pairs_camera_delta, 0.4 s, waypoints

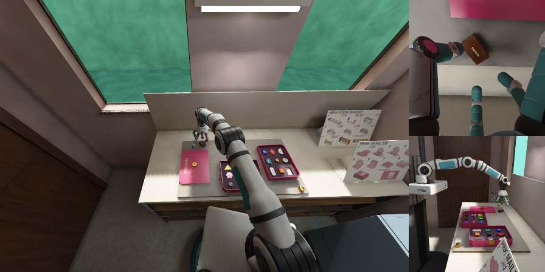R -18 16 1069, 0 66 75, -64 -58 51, 68, tips 0 -42 147, 113 -36 129, 25 34 147, -25 34 147, -113 -37 129. Base. Camera 921, 0 -65 -76

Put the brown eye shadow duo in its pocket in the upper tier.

position x=+2 y=+40 z=+46 rotation rx=+0.4 ry=+0.3 rz=+1.1 grip=-1 thumb thumb_x=+0 thumb_y=+0 thumb_z=+0 index index_x=-1 index_y=+0 index_z=+1 middle middle_x=+0 middle_y=-1 middle_z=+0 ring ring_x=+1 ring_y=-1 ring_z=+0 little little_x=+0 little_y=+0 little_z=+0 | base forward=+0 left=+0 turn_left=+0.0
